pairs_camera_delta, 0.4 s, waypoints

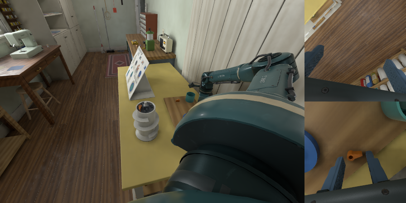R 298 38 774, 1 78 62, 41 -57 71, 39. L -342 -59 76, 0 79 62, -64 47 -60, 110. Base. Head -50 38. Camera 1345, 0 -79 -62

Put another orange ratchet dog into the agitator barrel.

R: position x=-1 y=+5 z=+4 rotation rx=+0.0 ry=-0.5 rz=-0.5 | L: position x=+0 y=+0 z=+0 | base forward=+0 left=+0 turn_left=+0.0 | head pan=+0.1 tilt=+0.0
